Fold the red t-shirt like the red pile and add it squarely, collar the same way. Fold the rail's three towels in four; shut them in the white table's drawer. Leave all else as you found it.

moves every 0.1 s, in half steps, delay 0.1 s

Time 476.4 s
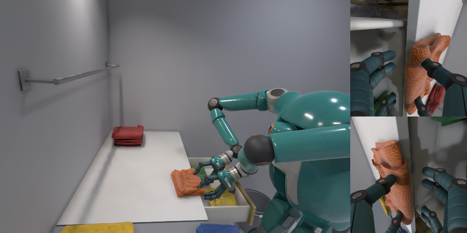C517 R542643463420558483558581502042t500471645i512530647m488530647e566564528 L545644437419558495442419491042t500529645i512470646m488470647e573564384

R494484500500500494500t500498500 L493484498500500494500t500502501
R489492499500500494500t500497500 L489492497502500493500
R482498497500500494500 L482498497502500493500
R478502497501500496500 L480502498
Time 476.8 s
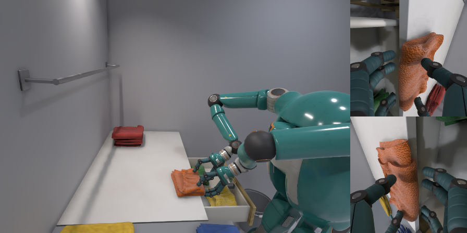C517 R541640463423562482562578503043t500470645i512530647m488530647e566559529 L544640437422562496439422491043t500530645i512470646m488470647e571560382

R487512498 L487512498e501498502
R496520499 L496520499
R500524500499500503500 L500522500
R502522499 L503522501499500503500
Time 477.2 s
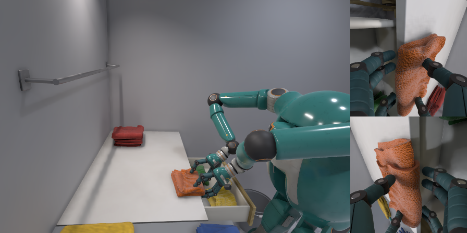C517 R538642463424563483564577503044t500469645i512530647m488530647e565559529 L541642437423563496437423491044t500531646i512470646m488470647e571560381

R504514501501500502500e497512492 L504514501499500504500
R509506501501500504500e500510494 L509506501499500504500
R513504502500500506500e503514497 L513504502499500504500
R516504503498500507500t500502500 L514504504500500506500t500498499
